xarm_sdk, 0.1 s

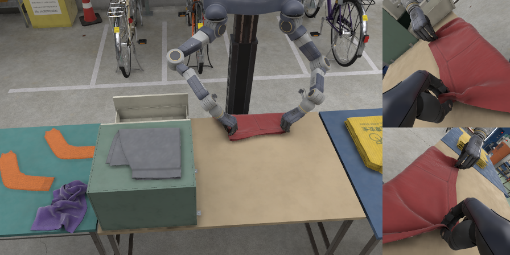R 493 -168 835, 0 0 -100, 14 99 0, 0, tips 15 44 122, 21 58 125, 5 57 124, -13 52 122, -27 54 109. L 492 155 835, 0 0 -100, -15 99 0, 0, tips 17 -44 121, 21 -59 125, 4 -58 125, -12 -53 122, -28 -55 109. Base. Camera 1793 -418 2181, -70 2 -71, 6 100 -2
right.set_servo_cartesian([493.2, -167.6, 835.0, 179.8, 0.1, 172.2])
right.set_gripper_position(0)
right.move_thumb(14.8, 43.8, 121.9)
right.move_index(20.5, 58.1, 125.4)
right.move_middle(4.7, 57.1, 124.4)
right.move_ring(-12.8, 52.4, 121.6)
right.move_little(-27.1, 54.1, 109.4)
left.set_servo_cartesian([492.2, 155.5, 835.2, -179.8, 0.2, -171.6])
left.set_gripper_position(0)
left.move_thumb(17.1, -44.4, 121.3)
left.move_index(21.0, -59.0, 125.2)
left.move_middle(4.1, -58.1, 125.3)
left.move_ring(-12.4, -53.2, 121.9)
left.move_little(-28.0, -54.8, 108.8)
base.move(0.0, 0.0, 0.0)

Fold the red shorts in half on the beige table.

right.set_servo_cartesian([492.2, -167.7, 835.6, 179.8, 0.1, 172.1])
right.move_thumb(17.3, 57.7, 115.9)
right.move_index(20.8, 47.2, 121.1)
right.move_middle(4.0, 53.4, 123.0)
right.move_ring(-12.6, 52.3, 121.1)
right.move_little(-27.1, 54.0, 109.4)
left.set_servo_cartesian([491.3, 155.6, 835.8, -179.8, 0.2, -171.6])
left.set_gripper_position(2)
left.move_thumb(17.6, -56.2, 116.1)
left.move_index(20.4, -48.0, 121.1)
left.move_middle(4.4, -51.6, 122.2)
left.move_ring(-12.4, -53.5, 121.8)
base.move(6.1, 0.0, 0.0)
